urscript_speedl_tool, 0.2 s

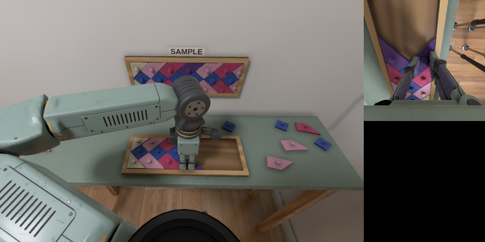R 16 476 273, 0 100 0, 0 0 -100, 25. Base. Camera 510, 0 74 67, 100 0 0

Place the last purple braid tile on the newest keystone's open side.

speedl(in_tool([0.001, 0.002, -0.052, 0.00, 0.00, 0.00]), a=5)
rq_move(202)
set_base([0.000, 0.000, 0.00])
